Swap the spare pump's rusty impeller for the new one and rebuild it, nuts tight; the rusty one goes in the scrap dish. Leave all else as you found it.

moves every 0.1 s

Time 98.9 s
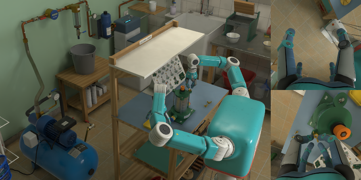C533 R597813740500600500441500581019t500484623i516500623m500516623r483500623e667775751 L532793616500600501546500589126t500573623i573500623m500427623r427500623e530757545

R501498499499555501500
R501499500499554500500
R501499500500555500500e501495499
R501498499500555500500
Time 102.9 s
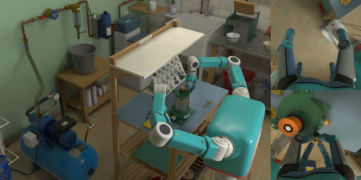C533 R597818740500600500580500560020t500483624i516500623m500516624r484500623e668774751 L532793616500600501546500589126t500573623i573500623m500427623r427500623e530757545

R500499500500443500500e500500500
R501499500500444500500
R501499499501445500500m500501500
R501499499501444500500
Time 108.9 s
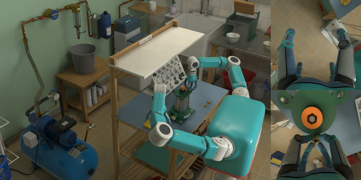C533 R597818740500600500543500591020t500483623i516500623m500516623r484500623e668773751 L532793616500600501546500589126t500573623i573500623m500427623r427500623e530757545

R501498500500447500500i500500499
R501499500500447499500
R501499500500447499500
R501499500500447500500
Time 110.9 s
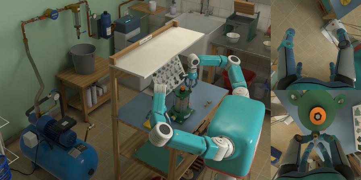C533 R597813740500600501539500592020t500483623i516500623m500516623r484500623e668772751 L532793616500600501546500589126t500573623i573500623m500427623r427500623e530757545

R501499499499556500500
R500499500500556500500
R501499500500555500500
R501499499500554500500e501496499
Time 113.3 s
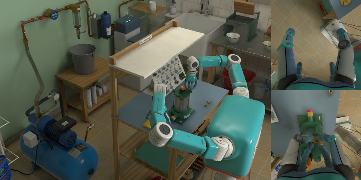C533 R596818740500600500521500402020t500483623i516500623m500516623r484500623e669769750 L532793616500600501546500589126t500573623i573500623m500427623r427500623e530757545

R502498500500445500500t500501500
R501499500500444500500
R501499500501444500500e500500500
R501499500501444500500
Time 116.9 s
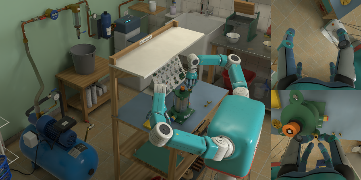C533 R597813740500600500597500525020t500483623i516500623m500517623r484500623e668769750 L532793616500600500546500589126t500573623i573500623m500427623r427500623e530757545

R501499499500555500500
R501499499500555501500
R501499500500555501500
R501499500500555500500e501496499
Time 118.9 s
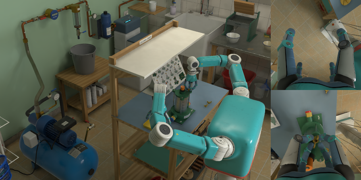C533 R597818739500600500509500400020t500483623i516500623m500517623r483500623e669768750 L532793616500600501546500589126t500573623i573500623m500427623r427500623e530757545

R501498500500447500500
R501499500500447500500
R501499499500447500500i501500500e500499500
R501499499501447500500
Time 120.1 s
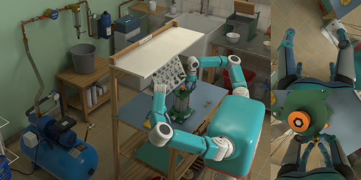C533 R597818740500600501569500573020t500483623i517500623m500517623r483500623e669771750 L532793616500600501546500589126t500573623i573500623m500427623r427500623e530757545

R501499500500447500500
R501499500500447499500
R501499499500447499500e499500500
R501499499500447500500i499500499
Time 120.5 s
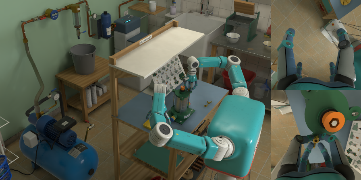C533 R597818740500600500487500599020t500484623i517500623m500517623r483500623e668772751 L532793616500600501546500589126t500573623i573500623m500427623r427500623e530757545

R501499500500447500500r502500499
R501499500500446500500
R500498499500446500500
R500499499501446500500
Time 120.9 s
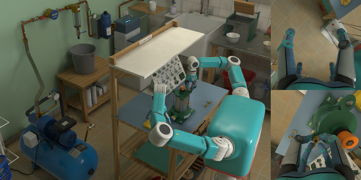C533 R597818740500600500426500567020t500484624i517500623m500517623r484500623e668773751 L532793616500600501546500589126t500573623i573500623m500427623r427500623e530757545

R501499499501447500500e500500500
R501497499500452500500
R501488499500477500500r501500500
R501481500500506500500i499500500
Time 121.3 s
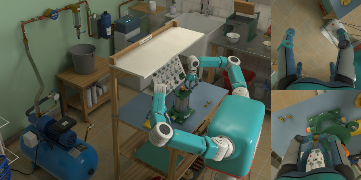C533 R597816740500600500401500515020t500484624i517500623m500517623r484500623e668773751 L532793616500600500546500589126t500573623i573500623m500427623r427500623e530757545

R501484500500532500500
R501493499500548500500
R500498499500554500500r499500500
R500499500500555500500i501500500e501495499
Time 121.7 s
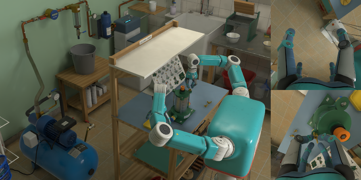C533 R597813739500600500427500568020t500484624i516500623m500517623r484500623e668772751 L532793616500600501546500589126t500573623i573500623m500427623r427500623e530757545

R501499500500555500500
R501498499500555501500
R501499499500554501500
R501499500500555501500
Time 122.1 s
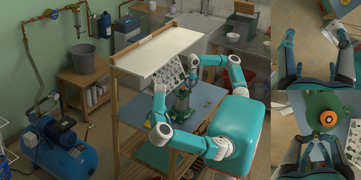C533 R597813739500600500510500599020t500484624i517500623m500517623r483500623e668770750 L532793616500600501546500589126t500573623i573500623m500427623r427500623e530757545

R501499500500555500500
R501499500499555500500
R500499499499555501500e502496499
R501498499500555501500
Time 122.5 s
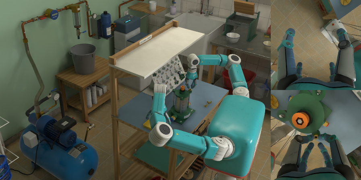C533 R596813740500600500580500560020t500484624i517500623m500517623r483500623e668769750 L532793616500600501546500589126t500573623i573500623m500427623r427500623e530757545

R501498499500555500500
R501499500500556500500
R501499500500555500500
R501499500500555500500e501496499
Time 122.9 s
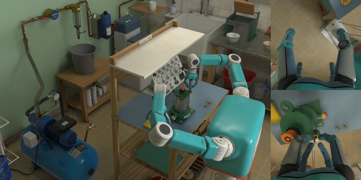C533 R597813740500600500598500482020t500484624i517500623m500517623r483500623e668768750 L532793616500600501546500589126t500573623i573500623m500427623r427500623e530757545

R501498499500556500500
R500498499500556500500
R500499500500555500500
R501499500500555501500
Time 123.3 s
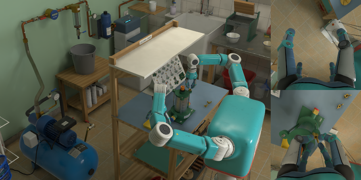C533 R596813740501600500553500415020t500484624i517500623m500517623r483500623e668767749 L532793616500600501546500589126t500573623i573500623m500427623r427500623e530757545

R501498499500555501500
R501498499499555500500e501494498
R501499500499555500500
R501501500500552500500
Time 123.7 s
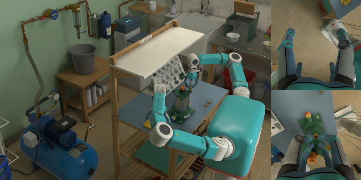C533 R597813740500600500474500403020t500484624i517500623m500517623r483500623e669765749 L532793616500600501546500589126t500573623i573500623m500427623r427500623e530757545

R501511499500532500500
R500520499500511500500
R500515500
hold
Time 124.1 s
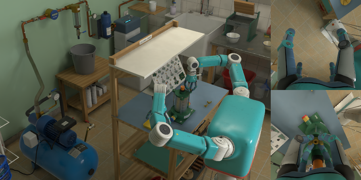C533 R597819740500600500456500410020t500484624i517500623m500517623r483500623e669767749 L532793616500600501546500589126t500573623i573500623m500427623r427500623e530757545

R501499499
hold
R501499500500497500500t500505499i496500500m500497500r504500500
R501499500500479500500t500506499m500496500r505500500
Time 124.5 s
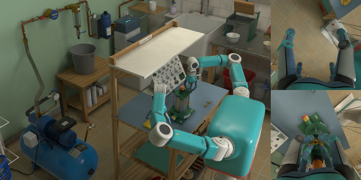C533 R597820740500600500461500408016t500486623i516500623m500516623r485500623e669767749 L532793616500600501546500589126t500573623i573500623m500427623r427500623e530757545

R501498499500459500500t500505500i496500500r505500500
R500498499500450500500t500499500i495500500m500496500r501500500
R500499499500449500500i495500500m500501500
R501499499501449500500t500505498i497500498m500496498r505500498
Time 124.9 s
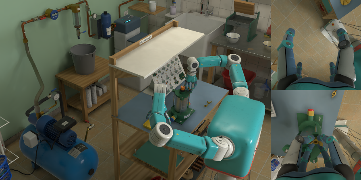C533 R597819740501600500533499406016t500485624i513500624m500515623r486500624e669768750 L532793616500600501546500589126t500573623i573500623m500427623r427500623e530757545

R501499499501448500500t500510496i492500495m500491495r511500495e501499500
R501499499500449500500t500512494i487500492m500486493r516500492
R501498499500449500500t500510495i488500493m500488494r513500493
R501498499500449500500t500511494i486500492m500487493r514500492
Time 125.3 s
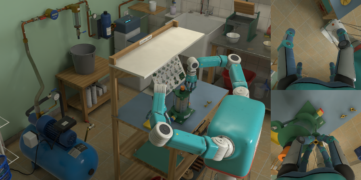C533 R597820740500600500589500455012t500488623i512500623m500513622r488500623e669769750 L532793616500600501546500589126t500573623i573500623m500427623r427500623e530757545

R501498499500448500500t500512494i485500492m500486493r516500492
R501498499500448500500
R502498499501448500500i484500491m500485492r516500491
R502498499501449500500e502500500
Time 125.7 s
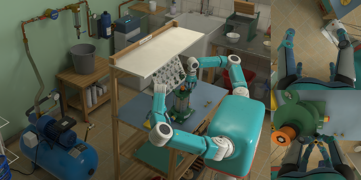C533 R597819740500600500598500521012t500488623i512500623m500513623r488500623e669770750 L532793616500600500546500589126t500573623i573500623m500427623r427500623e530757545

R502499499500449500500t500512493
R501499499500449500500
R501498500500449500500
R501498500500448499500
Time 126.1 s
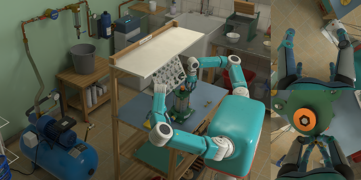C533 R597819739500600500548500588011t500488623i512500623m500513622r488500623e669771750 L532793616500600501546500589126t500573623i573500623m500427623r427500623e530757545

R501499500501452500500e501500500
R501497499500470500500
R502495499500490500500
hold
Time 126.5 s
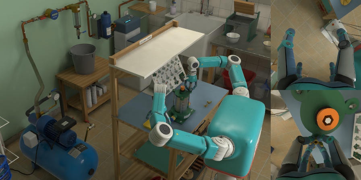C533 R597819739500600500513500599011t500488623i512500623m500513623r488500623e669771750 L532793616500600501546500589126t500573623i573500623m500427623r427500623e530757545

hold
hold
R500490500
R502483500
R511480501500502500500
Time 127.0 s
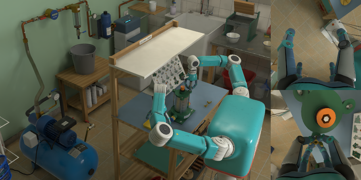C533 R597815739500600500514500599011t500488623i512500623m500513623r488500623e669770750 L532793616500600501546500589126t500573623i573500623m500427623r427500623e530757545

R522481503500505500500
R535491505500509500500
R544503507500512500500
R544516507500514500500
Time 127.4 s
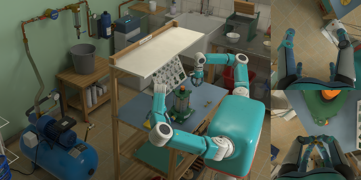C533 R610812742500600500526500597011t500488623i512500623m500513623r488500623e683767747 L532793616500600501546500589126t500573623i573500623m500427623r427500623e530757545

R538528507500515500500t500512494i484499491r516499491
R526538505499515500500i484499491r516499491
R517545504499514499500i484499491r516499491
R511547503500513499500i484499491r516499491
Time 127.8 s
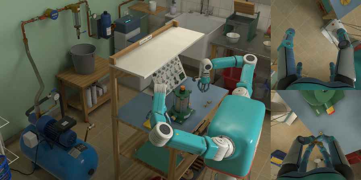C533 R622825745500600499544501590011t500488623i512500623m500513622r488500623e695766743 L532793616500600501546500589126t500573623i573500623m500427623r427500623e530757545

R509548502500512500500i484499491r516499491
R508548501500512500500i484499491m501486492r516499491
R507548502501511500500i484499491m501486492r516499491
R505549502501509500500i484499491m501486492r516498491
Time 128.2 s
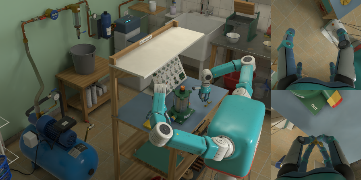C533 R626850746501600500562500579011t500488623i512500623m500513622r488500623e694770745 L532793616500600501546500589126t500573623i573500623m500427623r427500623e530757545

R504546501500506501500i484498491r516498491
R502537500i484498491r516498491
R501527500i484498491r516498491e491510505
R500516500i484498491r516498491
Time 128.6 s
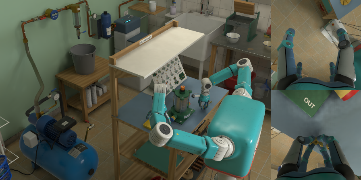C533 R627867746500600499566501575011t500488623i512500623m500513622r488500623e690776748 L532793616500600501546500589126t500573623i573500623m500427623r427500623e530757545

R500509500i484498491m501486493r516498491
Ri484498491m501486493r516498491
R501500500i484498491m501486493r516498491
Ri484498490m501486492r516498490
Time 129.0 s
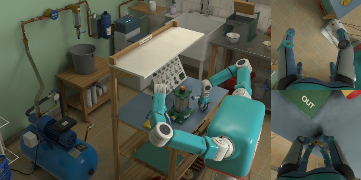C533 R627869746500600499566501575011t500488623i512500623m500513623r488500623e689777748 L532793616500600501546500589126t500573623i573500623m500427623r427500623e530757545

Ri484498490m501486492r516498490
Rt500509495i488498493m501489494r513498493
Rt500503498i496499498m500496498r504499498
R501499500t500499500i501500500m500501500r499500500
Rt500498500i502500500m500502500r498500500
R501497499t500497500i503500500m500503500r497500500
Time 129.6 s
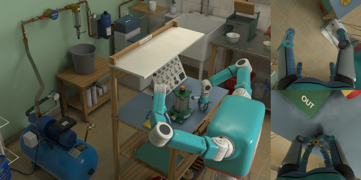C533 R627869746500600499566501575015t500486623i514500623m500514623r486500623e689777748 L532793616500600501546500589126t500573623i573500623m500427623r427500623e530757545

R501490499t500496500i504500500m500504500r496500500
R500480500500501500500t500487500i512500500m500513500r488500500
R500466499500502500500t500489500m500511501
R499454499500505500500
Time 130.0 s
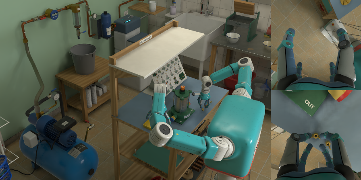C533 R627859746500600499567500574037t500475623i524500623m500525623r476500623e692773747 L532793616500600500546500589126t500573623i573500623m500427623r427500623e530757546

R498448498500512500500
R497448498500519500500
R495447498500524500500
R495447498499526500500
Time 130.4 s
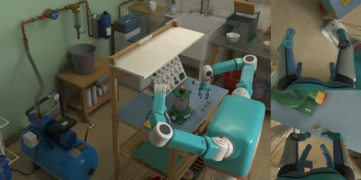C533 R625839746500600500584500555040t500473623i526500623m500526623r474500623e696767743 L532793616500600501546500589126t500573623i573500623m500427623r427500623e530757546

R495447497499527500500
R495447498500527500500
R494447497500527500500
R491449497499528499500
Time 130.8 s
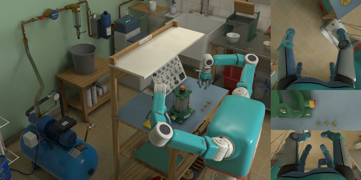C533 R623816745500600500599500517040t500473623i527500623m500527623r474500623e696764743 L532793616500600501546500589126t500573623i573500623m500427623r427500623e530757545

R482453495499531499500
R472460493500533500500e466498512
R462471490500534500500
R455482488500532500500
